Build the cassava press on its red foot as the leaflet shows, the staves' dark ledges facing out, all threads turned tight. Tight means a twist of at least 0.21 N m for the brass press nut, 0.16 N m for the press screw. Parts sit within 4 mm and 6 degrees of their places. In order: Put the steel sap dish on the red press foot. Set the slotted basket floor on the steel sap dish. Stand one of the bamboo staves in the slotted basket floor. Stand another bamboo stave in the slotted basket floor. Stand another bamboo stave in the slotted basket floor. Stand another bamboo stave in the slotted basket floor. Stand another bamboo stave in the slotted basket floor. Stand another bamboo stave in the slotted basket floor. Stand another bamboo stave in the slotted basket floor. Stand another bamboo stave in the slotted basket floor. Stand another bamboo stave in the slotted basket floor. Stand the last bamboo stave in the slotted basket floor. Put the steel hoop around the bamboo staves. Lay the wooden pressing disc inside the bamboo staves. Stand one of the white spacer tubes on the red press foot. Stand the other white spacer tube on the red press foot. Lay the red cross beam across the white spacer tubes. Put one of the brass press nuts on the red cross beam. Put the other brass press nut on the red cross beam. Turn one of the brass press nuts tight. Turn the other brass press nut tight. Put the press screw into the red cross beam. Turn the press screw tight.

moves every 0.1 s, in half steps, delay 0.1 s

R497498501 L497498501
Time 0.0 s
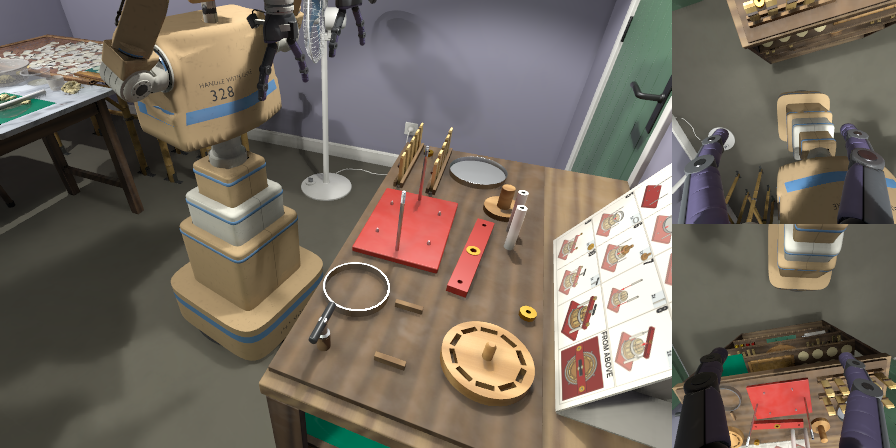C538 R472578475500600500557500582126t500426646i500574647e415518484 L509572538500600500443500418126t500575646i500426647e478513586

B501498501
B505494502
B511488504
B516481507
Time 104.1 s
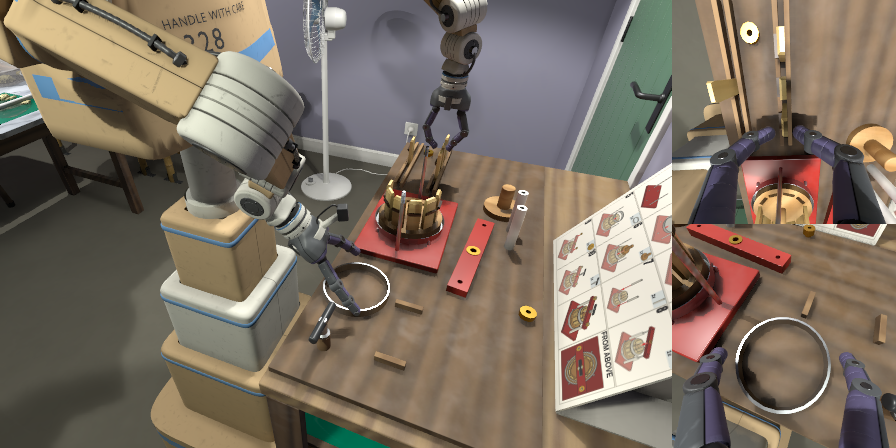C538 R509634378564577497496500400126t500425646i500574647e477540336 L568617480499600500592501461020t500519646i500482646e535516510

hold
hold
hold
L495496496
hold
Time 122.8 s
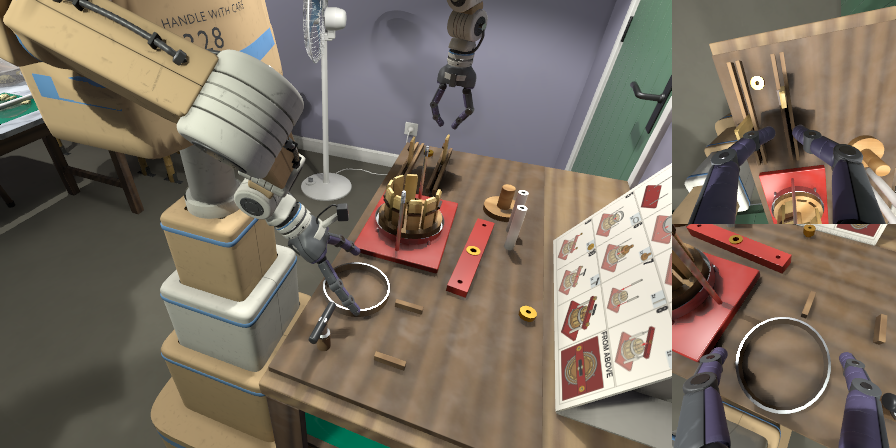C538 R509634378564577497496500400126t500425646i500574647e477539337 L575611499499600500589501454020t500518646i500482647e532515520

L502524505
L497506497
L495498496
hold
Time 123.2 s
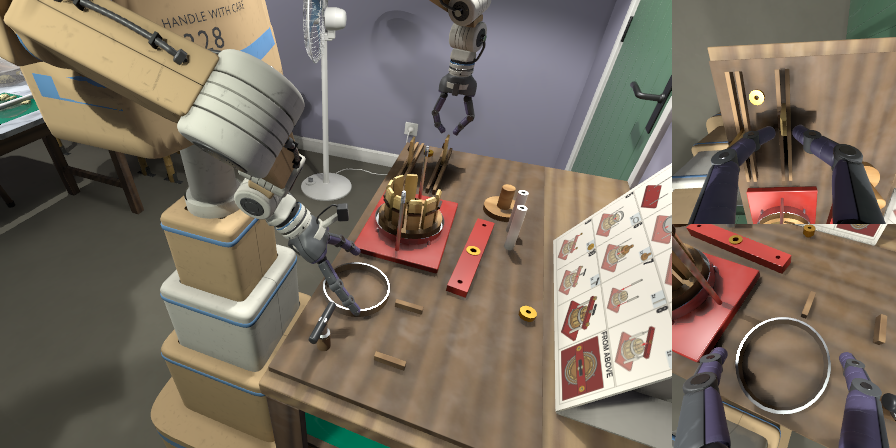C538 R509634378564577497496500400126t500425646i500574647e477539336 L578617502499600500592501461020t500518646i500482647e533519518

hold
hold
hold
L495496496
hold
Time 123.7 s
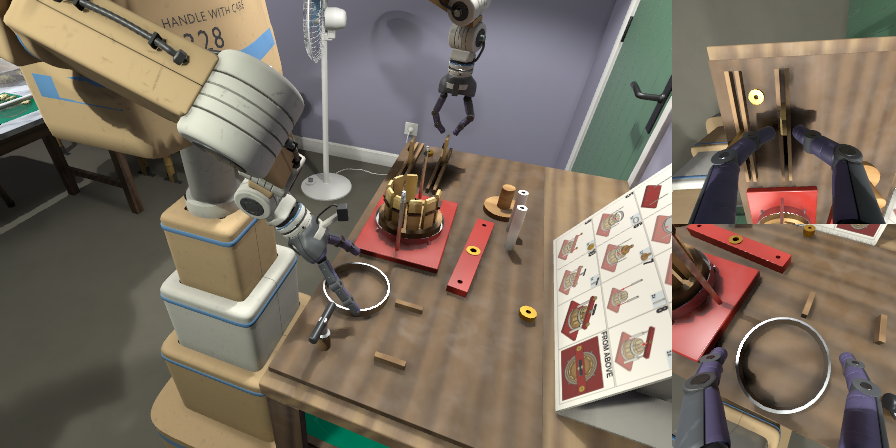C538 R509634378564577497496500400126t500425646i500574647e477539337 L578617502500600500592500461020t500518646i500482647e533519519

hold
L496498498
L496510500
L495522502498500499500
L495522502
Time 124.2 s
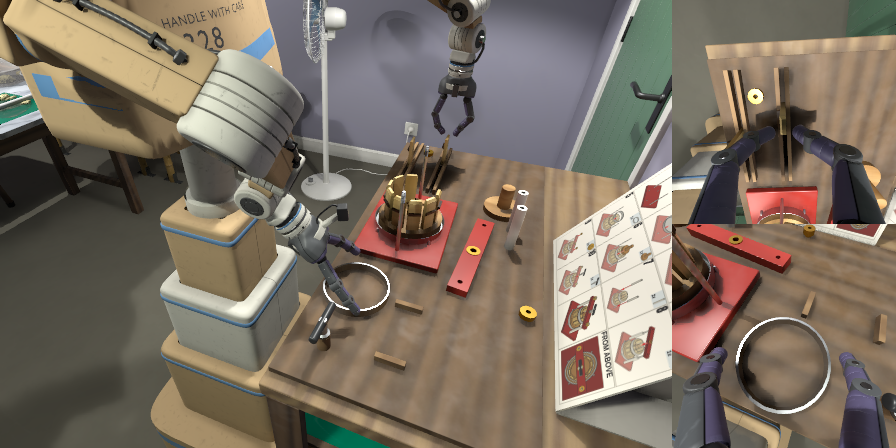C538 R509634378564577497496500400126t500425646i500574647e477539337 L577618502500600500592500461020t500518646i500482647e533520518

L496516500t500495500i500506500
L496506498
hold
L496496500t500495500i500506499
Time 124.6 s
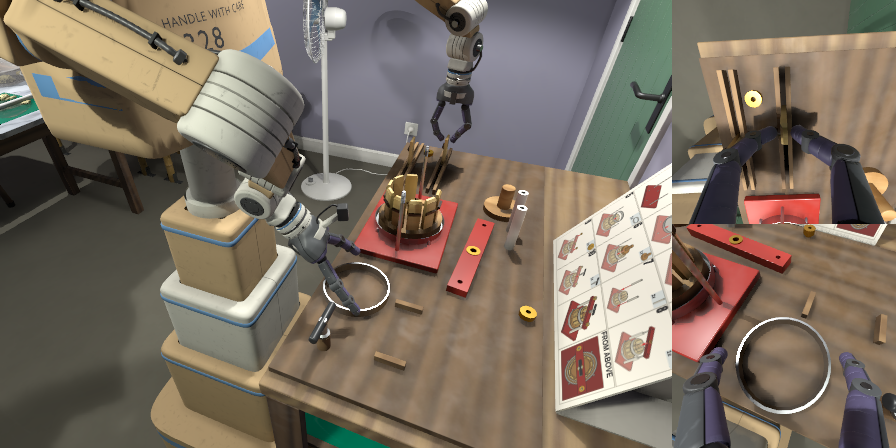C538 R509634378564577497496500400126t500425646i500574647e477539337 L577622502500600499592500461013t500515646i500486647e533522518

Lt500495500i500506500
hold
Lt500497499i500505498
Lt500490495i500516491
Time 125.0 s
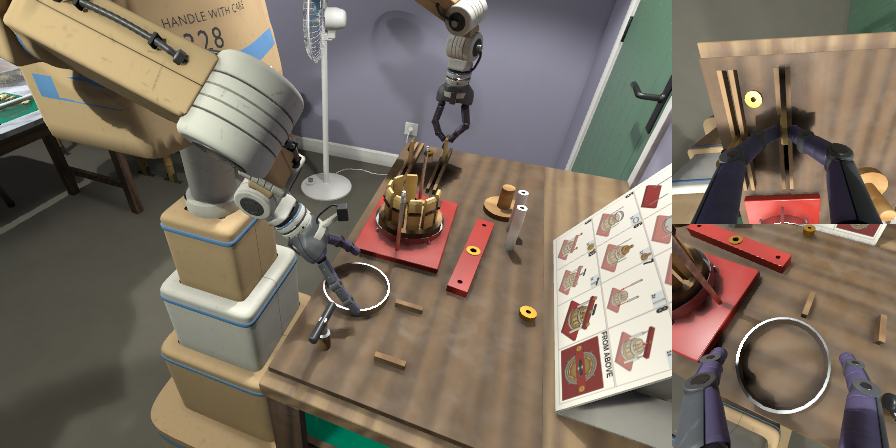C538 R509634378564577497496500400126t500425646i500574647e477539337 L577622502500600499592500461005t500511646i500489648e533522518

Lt500484491i500526485
Lt500482490i500527484
L496494498t500482491i500527485
L496478498
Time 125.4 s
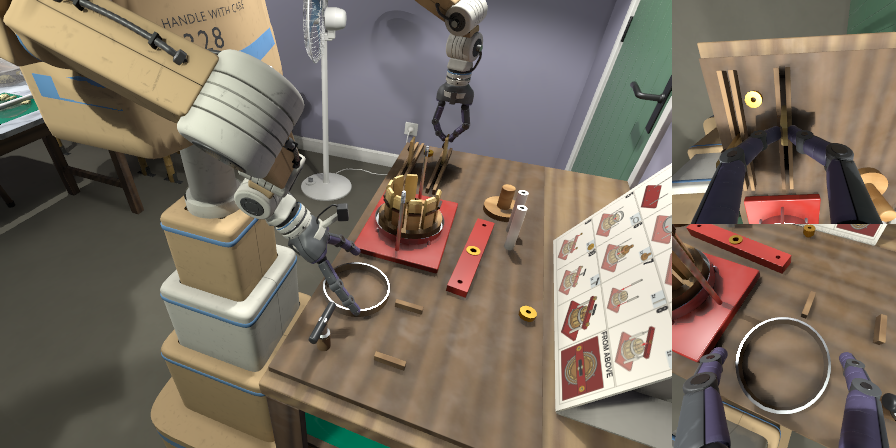C538 R509634378564577497496500400126t500425646i500574647e477539337 L577622502500600499592500461002t500510645i500491646e533522518

L495458496500506500500
L492428477500536500500
L487410452501570498500e500450489
L480422418503586499500
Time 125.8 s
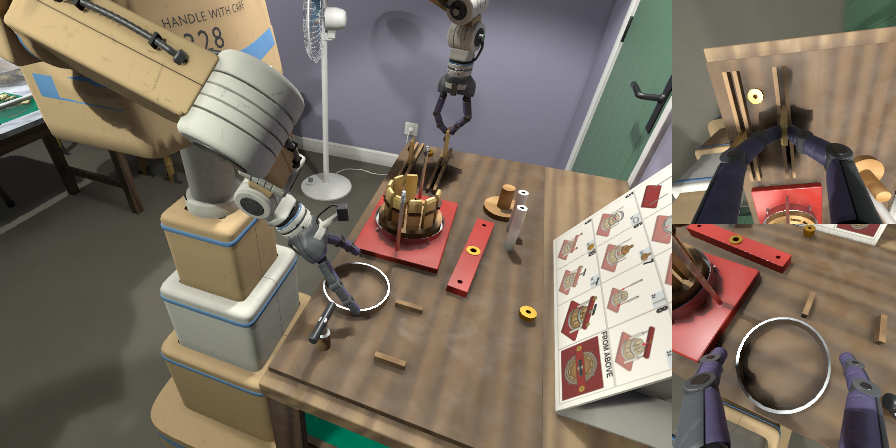C538 R509634378564577497496500400126t500425646i500574647e477539337 L577614500500600499587499451002t500509645i500491646e532517520

L472454394502586501500
L474476379502582501500
L473490372500578500500
L469498375499572502500
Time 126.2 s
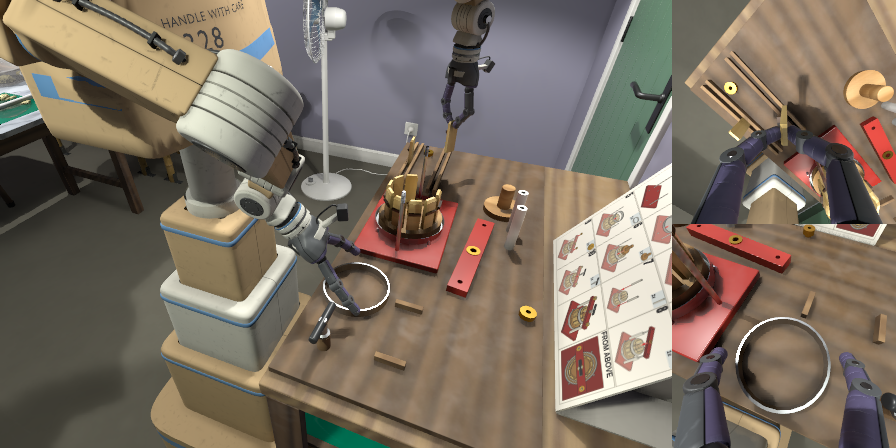C538 R509634378564577497496500400126t500425646i500574647e477539337 L573603479501600500540500408002t500509645i500491646e534509510

L463500379499572502500
L455500382500572500500
L444502390500572500500
L424510406500576500500
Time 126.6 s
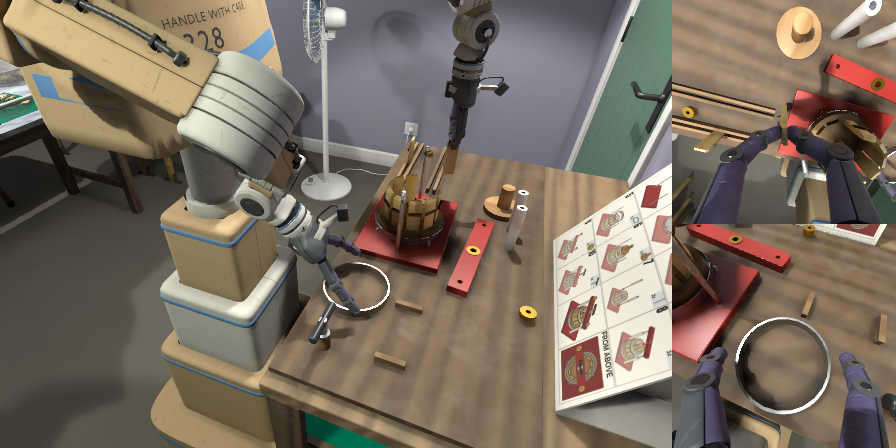C538 R509634378564577497496500400126t500425646i500574647e477540337 L566603452500600500484501401002t500509645i500491646e536508490

L414520430500574500500
L438530462500552500500
L473534487498526499500
L494522500
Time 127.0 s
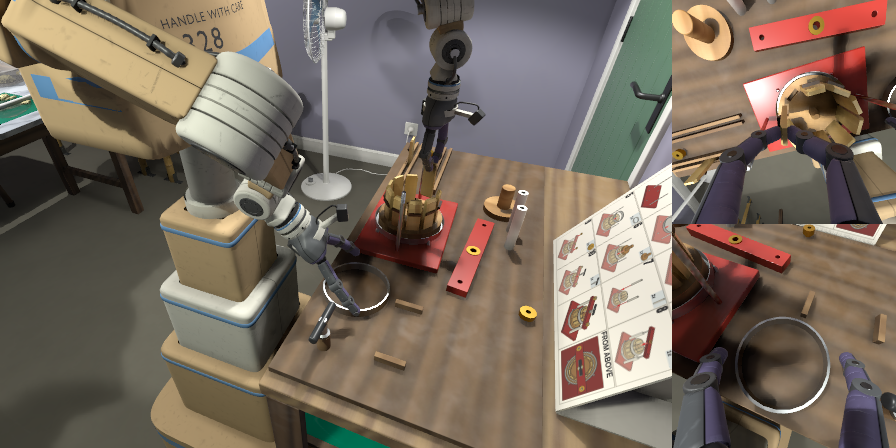C538 R509634378564577497496500400126t500425646i500574647e477540337 L551608436501600501438502421002t500509645i500491646e534508479

L499506502499502502500
hold
L497496501
hold
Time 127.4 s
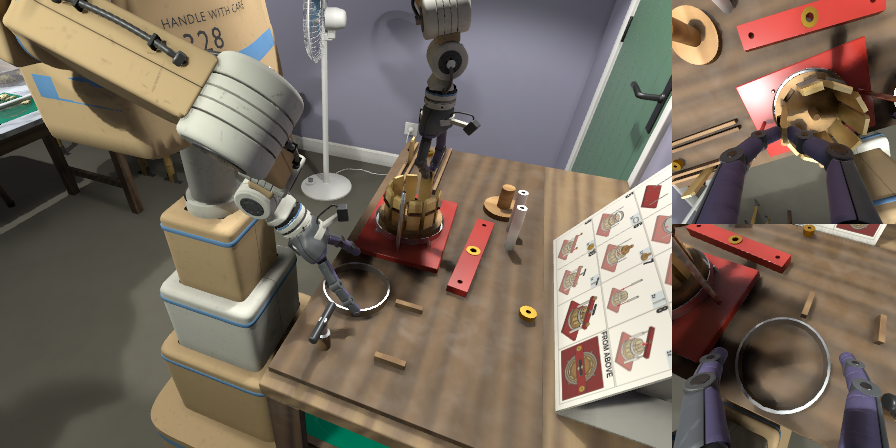C538 R509634378564577497496500400126t500425646i500574647e477540337 L550611436500600501435501424002t500509645i500491646e534510478

hold
hold
L498498504
hold
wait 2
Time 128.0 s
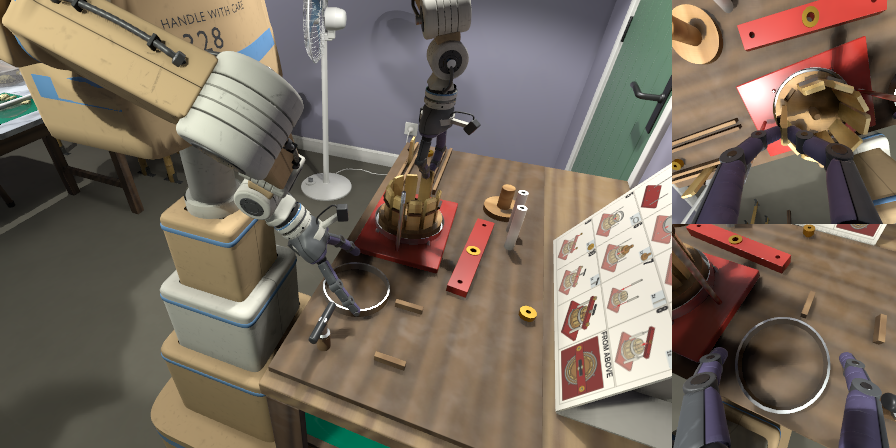C538 R509634378564577497496500400126t500425646i500574647e477540337 L550611436500600501435501424002t500509645i500491646e535510479

L496496500501500498500
L495496502502500496500
L495500502
L496504500
L496506500
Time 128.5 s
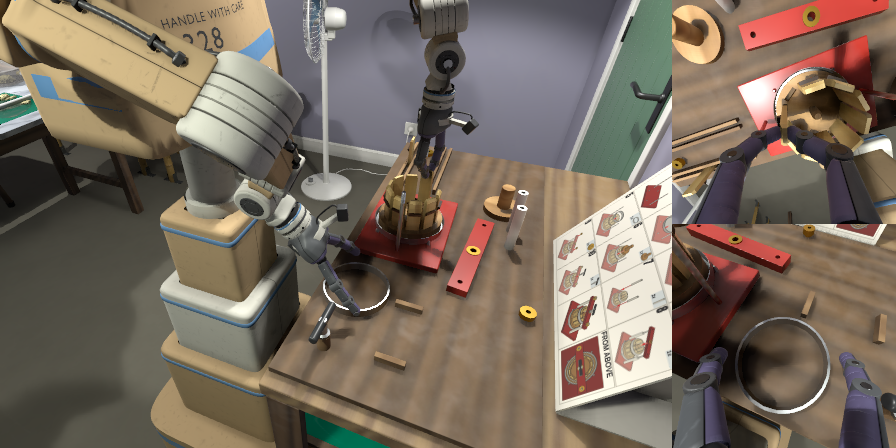C538 R509634378564577497496500400126t500425646i500574647e477540337 L550611436502600501435502424002t500509645i500491646e534510478

L497506501
L497508501
L497508501
L498506499
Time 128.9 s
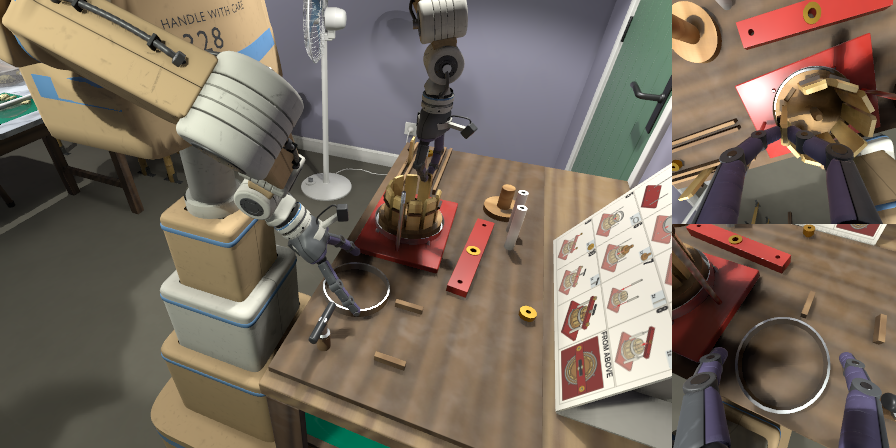C538 R509634378564577497496500400126t500425646i500574647e477540337 L550613436502600501435502424002t500509645i500491646e534512478

L498506499
L497506501
L497508501
L497506501501498498500
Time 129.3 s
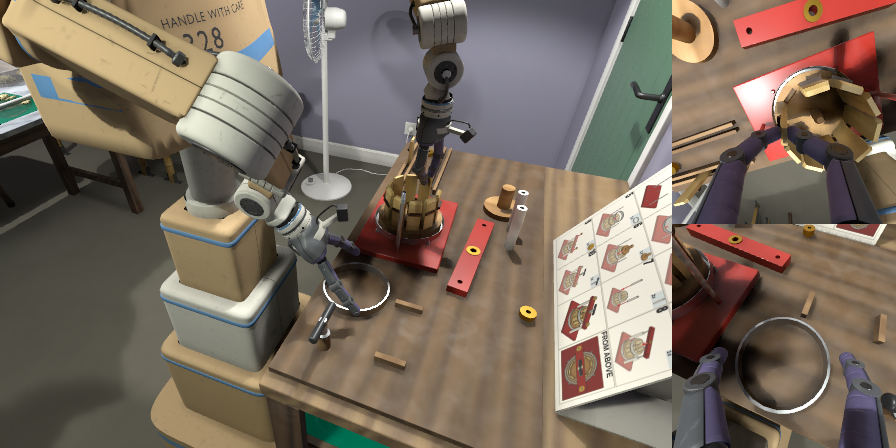C538 R509634378564577497496500400126t500425646i500574647e477540337 L550616436502600501435502424002t500509645i500491646e534513477

hold
L497496501500500500500
hold
hold
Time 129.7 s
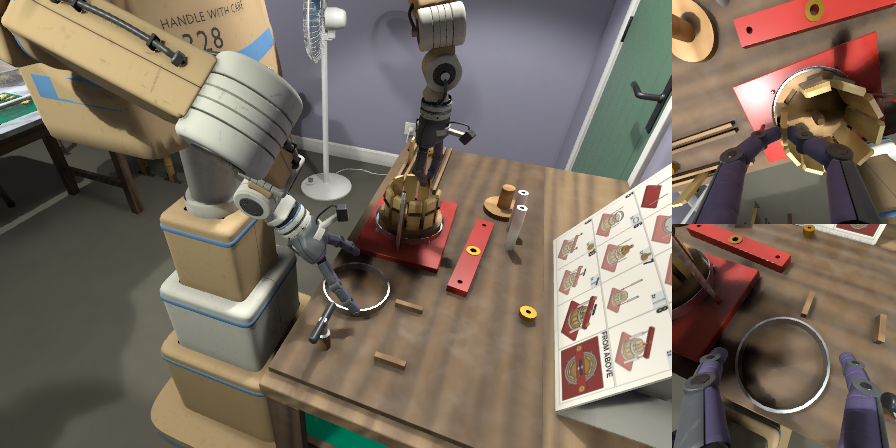C538 R509634378564577497496500400126t500425646i500574647e477540337 L550616436502600502436503424002t500509645i500491646e534514477

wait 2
L497498501
Lt500491496i500515493
Lt500501500i500501500
Lt500502500i500498500
Lt500504500i500496500
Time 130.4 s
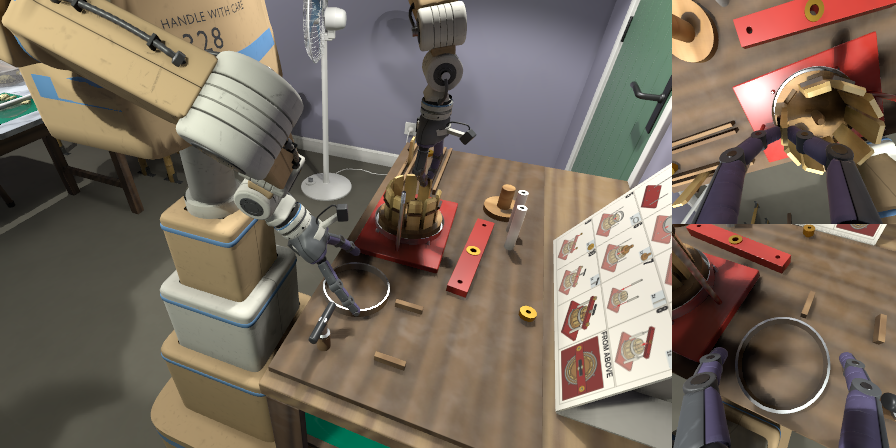C538 R509634378564577497496500400126t500425646i500574647e477540337 L550616436502600501436502424003t500510645i500491646e534514477

Lt500506500i500493500
Lt500507500i500493500
Lt500504500i500495500
hold
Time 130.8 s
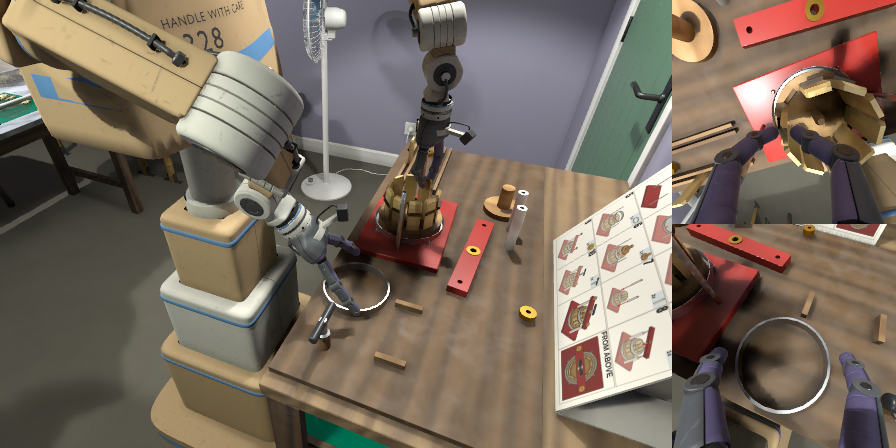C538 R509634378564577497496500400126t500425646i500574647e477540337 L550616436502600502436502424015t500517646i500485646e534514477

L497488501
L497472501
L497442501
L497406501
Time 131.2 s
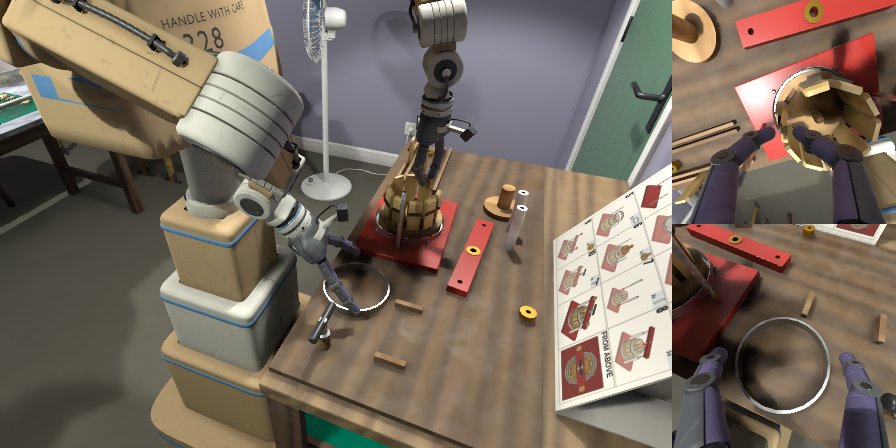C538 R509634378564577497496500400126t500425646i500574647e477540337 L550614436502600501436502424019t500518646i500482646e534512478

L496394509500484500500
L497408523500454500500
L499436534500428500500
L500470541499412502500
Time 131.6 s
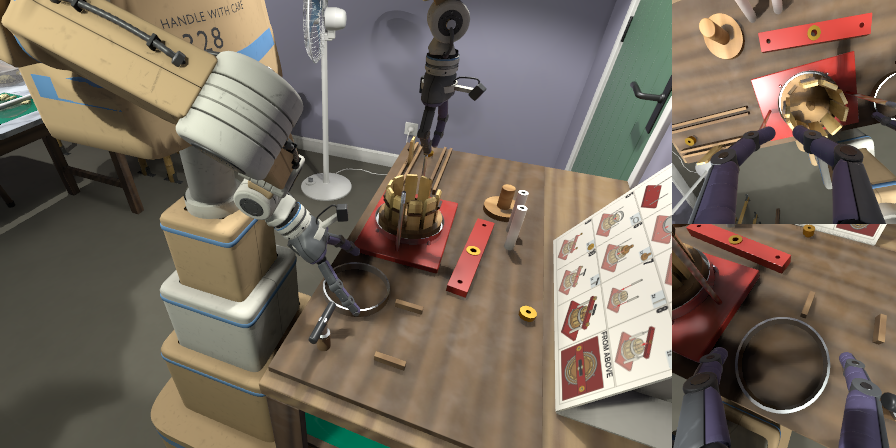C538 R509634378564577497496500400126t500425646i500574647e477540337 L550594438503600501448502414019t500518646i500482646e534499484

L499496545499406502500
L499508545500404500500
L499512545499404497500e502508531
L498512542498408499500e500502532
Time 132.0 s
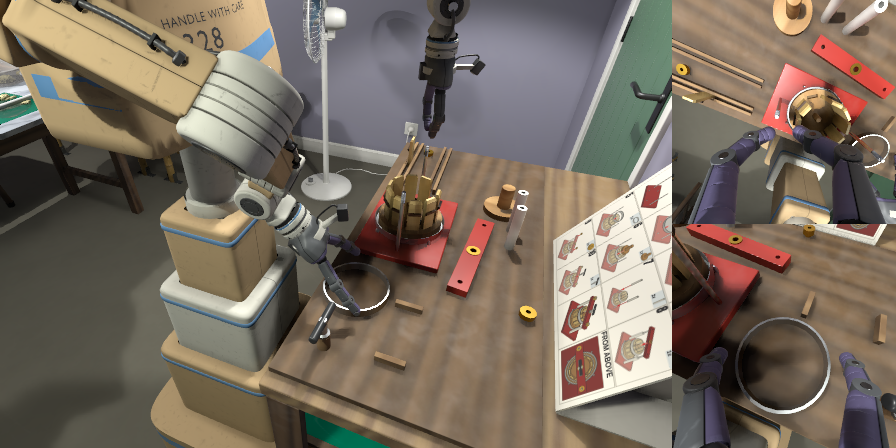C538 R509634378564577497496500400126t500425646i500574647e477540337 L551591448502600501515501401019t500518646i500482646e535501494

L500512543498408499500e501512535
L500514543498406499500
L500514543498404499500
L500512543500406500500e498510532
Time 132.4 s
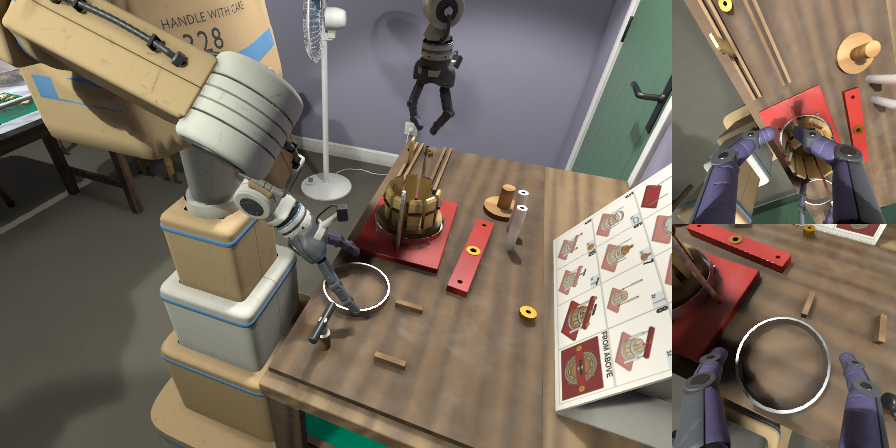C538 R509634378564577497496500400126t500425646i500574647e477540336 L551595457502600501576499436019t500518646i500482646e535503503

L500512543500406500500e496502526
L498512542500406500500
L498512542498406499500
L500512543498406499500
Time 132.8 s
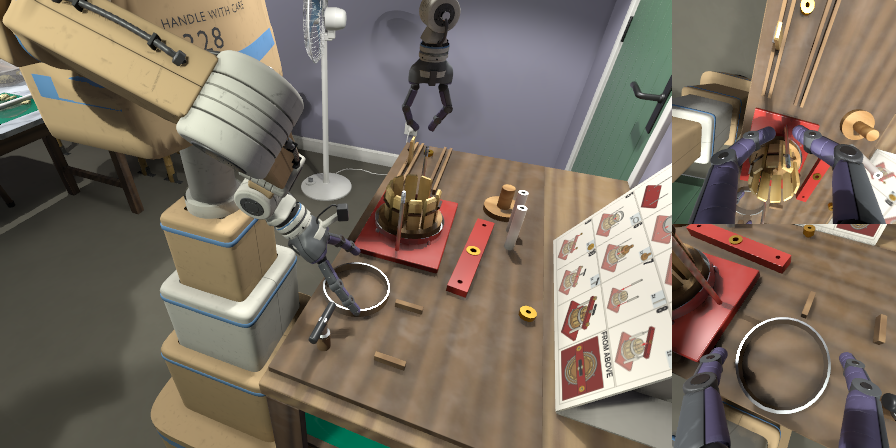C538 R509634378564577497496500400126t500425646i500574647e477540337 L551598467501600501600499502019t500518646i500482646e534506511

L500514543500406500500
L500514543500406500500
L500512543500406500500e490512530
L500512543501406498500
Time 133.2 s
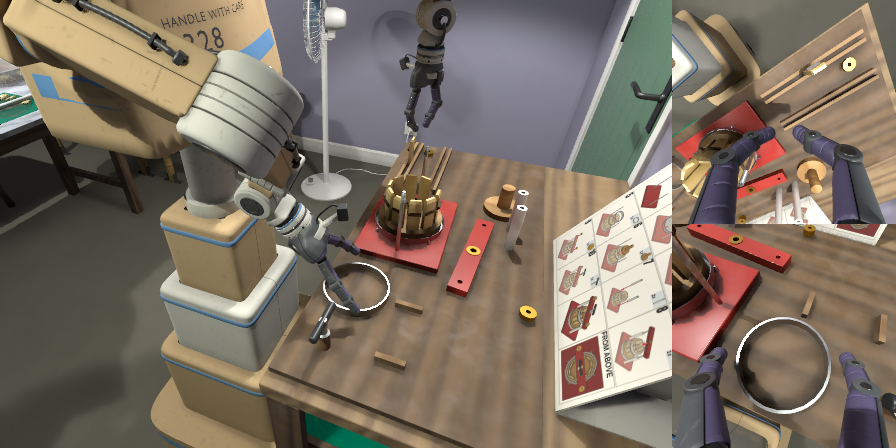C538 R509634378564577497496500400126t500425646i500574647e477540337 L552602477500600500573499568019t500518646i500482646e531511521

L498512540499406497500
L498512540498408499500
L500512543500408500500
L498512540500406500500
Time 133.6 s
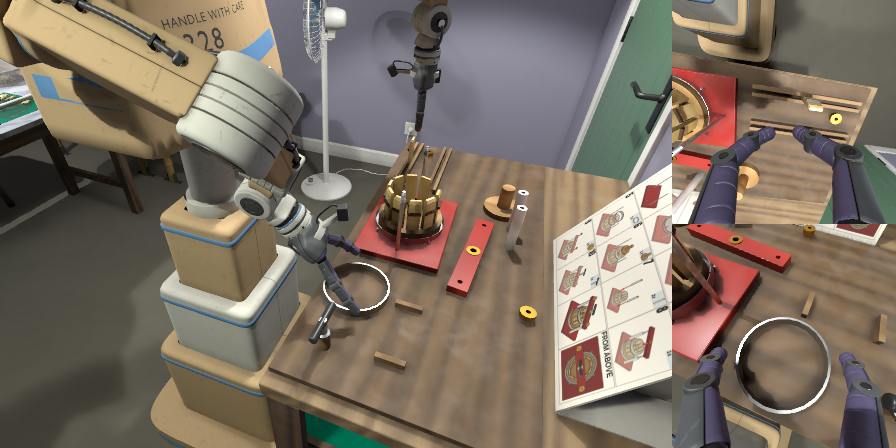C538 R509634378564577497496500400126t500425646i500574647e477540336 L552605486501600500510500599019t500518646i500482646e528514529

L499514539498406499500e484512524
L501516535498408499500e489510521
L499520530500408500500e495514513
L496524524500406500500
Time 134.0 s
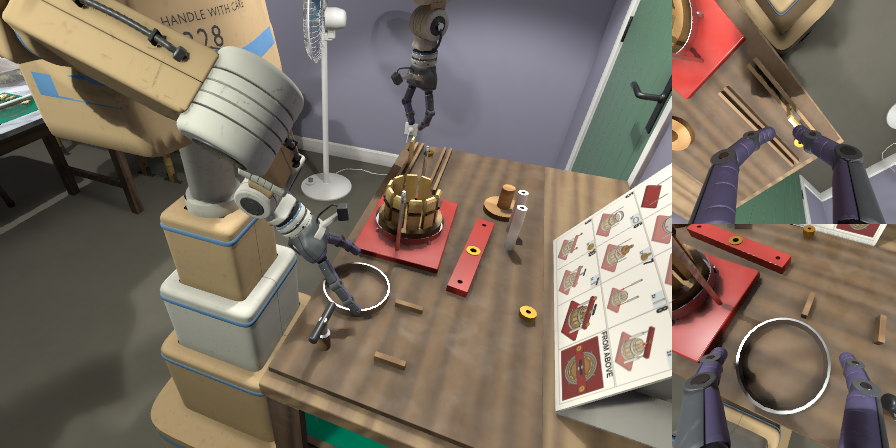C538 R509634378564577497496500400126t500425646i500574647e478539337 L553609495500600500442500582019t500518646i500482646e525517535

L498526516500424500500
L497526507500458500500
L497518501501482498500
L496506498
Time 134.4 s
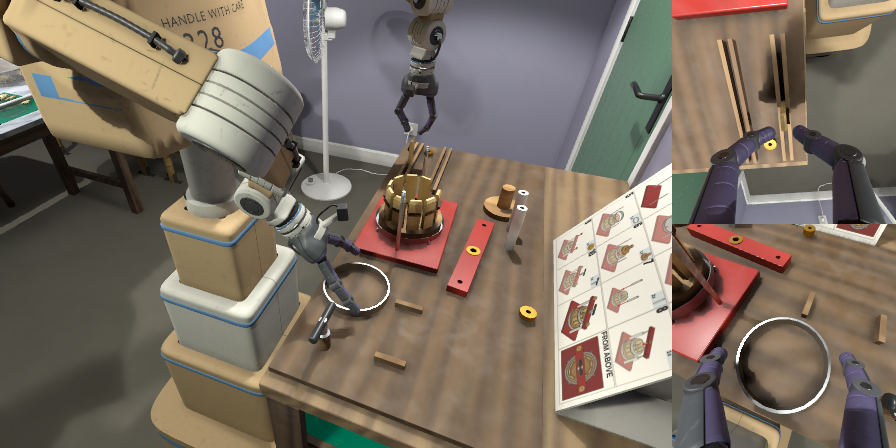C538 R509634378564577497496500400126t500425646i500574647e478539337 L553616499500600500409500540019t500518646i500482646e524521536

L496500498
hold
hold
hold
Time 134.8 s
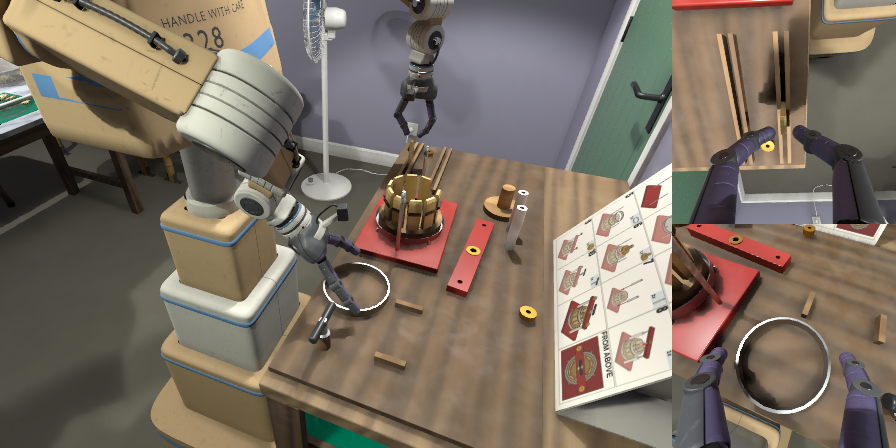C538 R509634378564577497496500400126t500425646i500574647e478539337 L553617499500600500408500538019t500518646i500482646e524522536

hold
L497494497
hold
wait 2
L496512498499502502500
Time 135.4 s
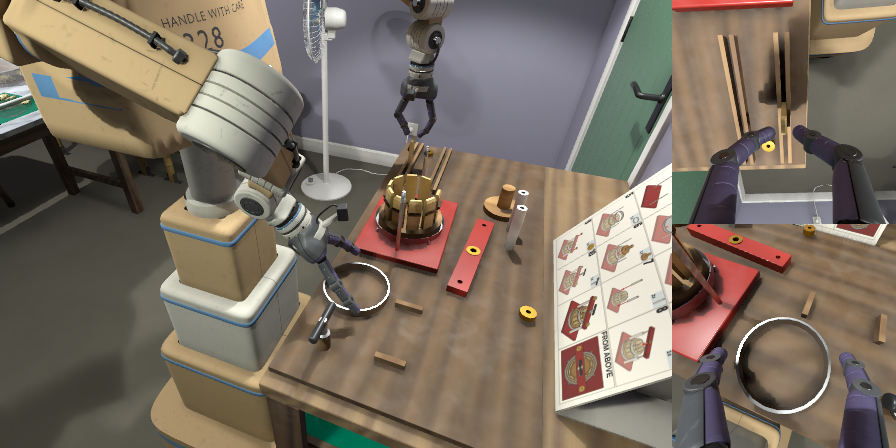C538 R509634378564577497496500400126t500425646i500574647e477539337 L553617499501600500408500538019t500518646i500482646e524522536

L496524498
L496524498
L496516498t500496500i500505500
L499506497
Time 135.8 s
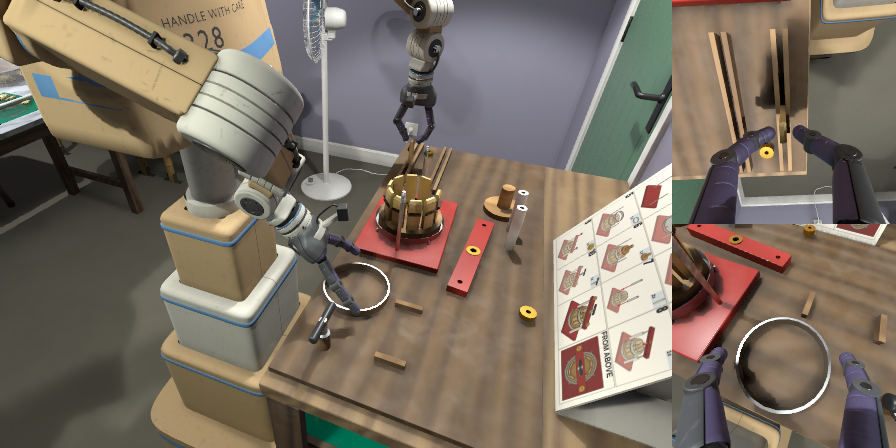C538 R509634378564577497496500400126t500425646i500574647e477539337 L553622499499600500408499539019t500518646i500482646e524524535

L496500498
Lt500496500i500505500
Lt500496500i500505500
Li500505500
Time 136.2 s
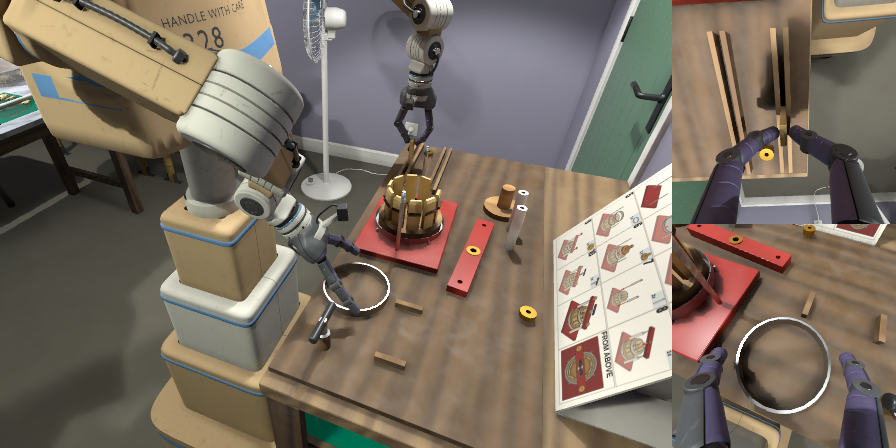C538 R509634378564577497496500400126t500425646i500574647e477539337 L553623499500600500408500539009t500513646i500488647e524524535

Lt500496500i500505500
Lt500495498i500510496
Lt500488494i500519490
Lt500482490i500527483
L498494499i500526485
L498480499t500482491i500526485
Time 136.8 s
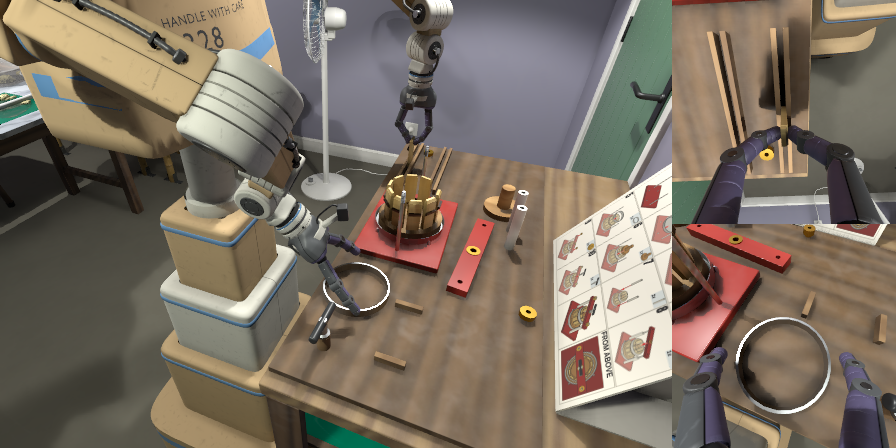C538 R509634378564577497496500400126t500425646i500574647e477539337 L553623499500600500408500539003t500511645i500491646e524524535

L496460498
L496424498
L498392499e494442510
L498378499e494422504
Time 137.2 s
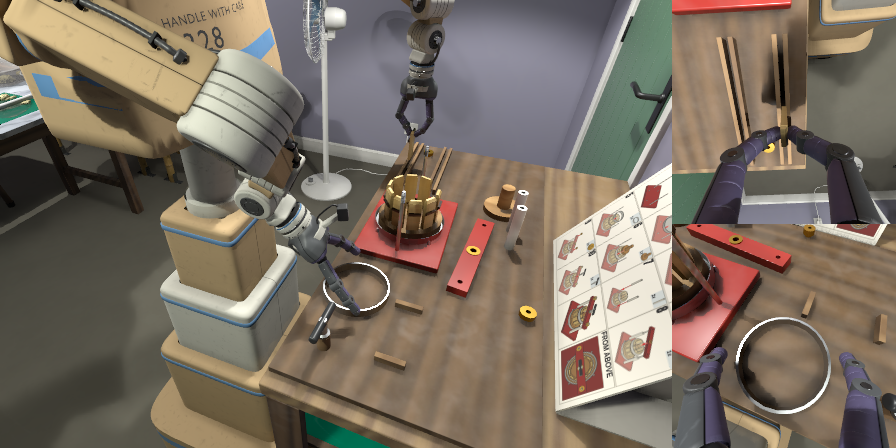C538 R509634378564577497496500400126t500425646i500574647e477539337 L553614499500600500408500539002t500510645i500492646e523521537

L497376497e493416497
L497376490501506503500e492412488
L499384476501514503500e494404472
L498408441502536501500e508414445
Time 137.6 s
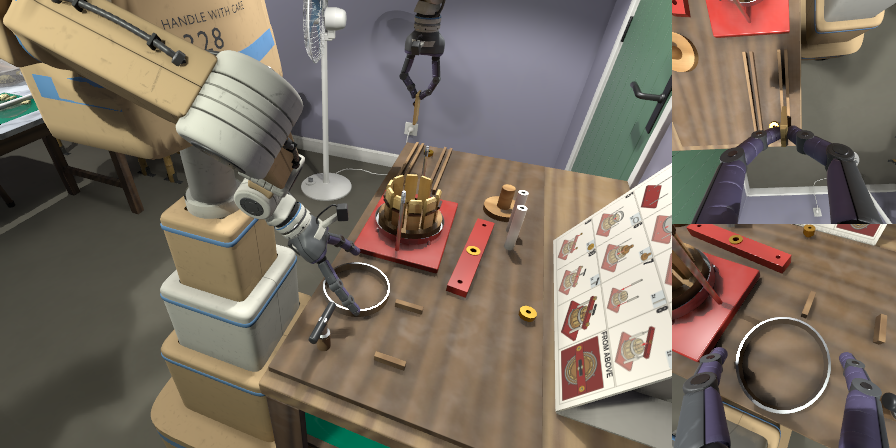C538 R509634378564577497496500400126t500425646i500574647e477540336 L553588498500600499409501541002t500510645i500492646e521503538

L498436406502560501500e524438421
L500460385502572501500e533456403
L500474379499576502500e532470396
L498480378499578502500e524476393
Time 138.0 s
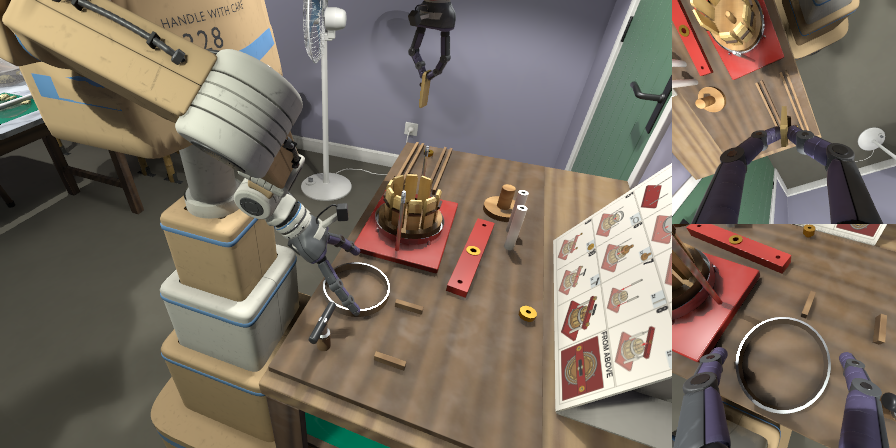C538 R509634378564577497496500400126t500425646i500574647e477539336 L553573480500600500431500572002t500510645i500492646e524488523

L497482382498578499500e514480391
L497480380498578499500e507482388
L497482380498578499500
L499490383497580501500
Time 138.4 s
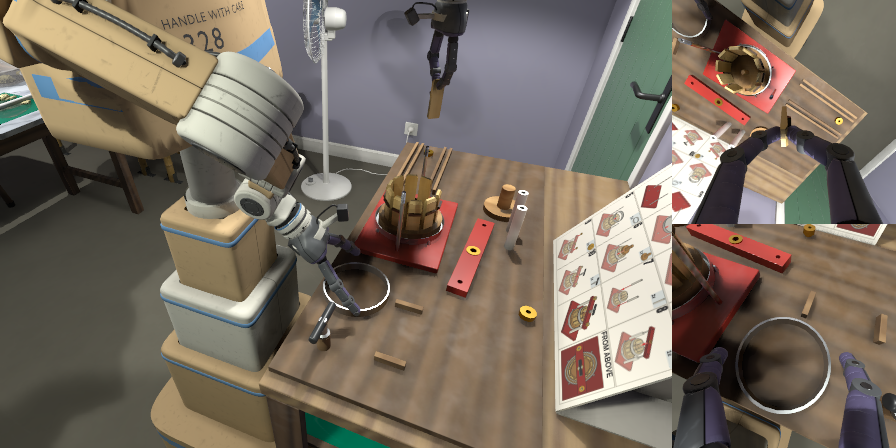C538 R509634378564577497496500400126t500425646i500574647e477540336 L554570454499600501484499599002t500510645i500492646e528483499

L497506391497584501500
L497544423498586499500
L499582456496588498500
L499606487496582498500e522566479
